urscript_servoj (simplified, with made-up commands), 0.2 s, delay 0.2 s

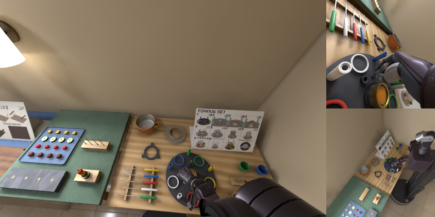R joints -37 12 -1 108 20 -29 -31, 258 -180 74, 15 -13 -98, 90 43 9, 0, tips 10 36 103, 21 50 107, 4 41 103, -8 36 47, -19 35 43. Torso joints 903. Base. Head -17 47. Camera 125 -26 824, 65 -20 -73, -29 -96 0
servoj([-0.6387, 0.2122, -0.0244, 1.8854, 0.3542, -0.4991, -0.5341])
rq_move(255)
set_thumb([0.010, 0.036, 0.103])
set_index([0.021, 0.050, 0.107])
set_middle([0.004, 0.041, 0.103])
set_ring([-0.008, 0.036, 0.047])
set_little([-0.019, 0.035, 0.043])
set_torso([0.903])
set_base([0.000, 0.000, 0.0000])
set_head([-0.2994, 0.8214])

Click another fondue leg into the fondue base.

servoj([-0.6644, 0.2112, -0.0051, 1.9760, 0.3418, -0.5646, -0.5157])
set_thumb([0.010, 0.048, 0.098])
set_index([0.018, 0.039, 0.103])
set_middle([0.004, 0.036, 0.101])
set_little([-0.018, 0.035, 0.043])
